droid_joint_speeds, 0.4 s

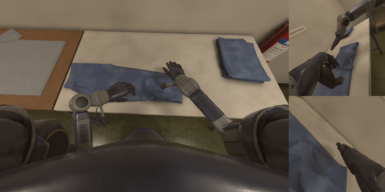R joints 82 33 -112 112 0 -56 40, 470 -165 870, 23 0 -97, 97 10 23, 30, tips 56 104 75, 27 144 97, 4 154 102, -18 145 97, -40 123 85. L joints 4 -21 5 129 53 -78 -60, 322 79 931, 21 -31 -93, -53 76 -37, 36, tips 15 -21 124, 21 -72 125, 4 -72 125, -12 -72 121, -28 -74 109. Torso joints 621. Base. Head 0 66. Camera 91 -1 1459, 41 0 -91, 0 -100 0

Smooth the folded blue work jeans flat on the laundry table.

[0.87, 0.10, -0.99, -0.17, -1.27, 0.74, 1.08, 0.69, 0.000, 0.000, 0.000, 0.000, 0.000, 0.000, 0.000, 0.000, 0.000, 0.000, 0.000, 0.000, 0.000, 0.000, 0.000, 0.00, 0.00, 0.00, 0.00, 0.00, 0.00, 0.00, 0.63, 0.000, 0.000, 0.000, 0.000, 0.000, 0.000, 0.000, 0.000, 0.000, 0.000, 0.000, 0.000, 0.000, 0.000, 0.000, -0.001, 0.000, 0.000, 0.000, 0.00, 0.00]
